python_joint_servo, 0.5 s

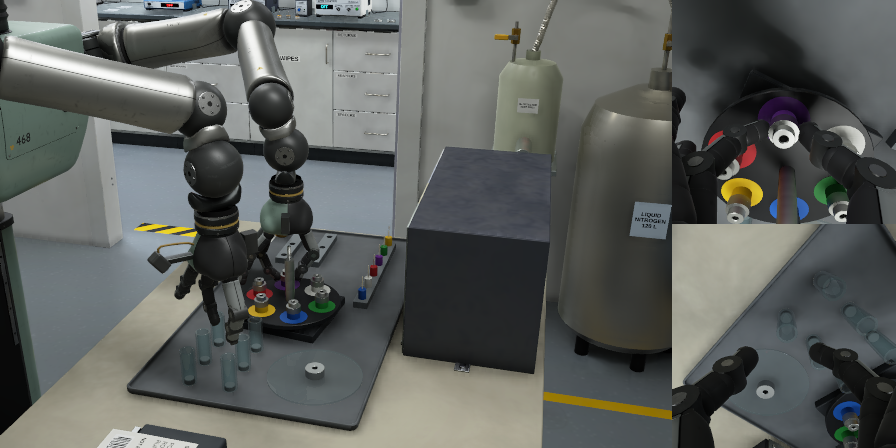R joints 118 30 -128 91 -67 24 6, 586 -229 120, -1 0 -100, -78 62 1, 40, tips 0 -30 145, 23 101 131, 0 28 147, -23 101 131. L joints 105 13 -116 85 -70 17 1, 565 68 60, -2 2 -100, 94 33 -2, 20, tips 0 20 145, 23 -80 144, 0 -18 146, -23 -80 144. Torso joints 726. Base. Camera 1036 -1080 670, -29 88 -38, 95 31 0
right.servo_j([2.067, 0.529, -2.226, 1.583, -1.175, 0.422, 0.098])
right.gripper.move(0.040)
right.move_thumb(0.000, -0.030, 0.145)
right.move_index(0.023, 0.101, 0.131)
right.move_middle(0.000, 0.028, 0.147)
right.move_ring(-0.023, 0.101, 0.131)
left.servo_j([1.836, 0.221, -2.027, 1.478, -1.224, 0.305, 0.013])
left.gripper.move(0.020)
left.move_thumb(0.000, 0.020, 0.145)
left.move_index(0.023, -0.080, 0.144)
left.move_middle(0.000, -0.018, 0.146)
left.move_ring(-0.023, -0.080, 0.144)
torso.move(0.726)
base.move(0.000, 0.000, 0.000)

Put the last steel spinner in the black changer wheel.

right.servo_j([2.067, 0.529, -2.226, 1.584, -1.175, 0.421, 0.098])
right.move_index(0.023, 0.103, 0.129)
right.move_middle(0.000, 0.027, 0.147)
right.move_ring(-0.023, 0.103, 0.129)
left.servo_j([1.850, 0.221, -2.024, 1.480, -1.234, 0.318, -0.004])
left.gripper.move(0.033)
left.move_thumb(0.000, 0.027, 0.145)
left.move_index(0.023, -0.093, 0.136)
left.move_middle(0.000, -0.024, 0.146)
left.move_ring(-0.023, -0.093, 0.137)
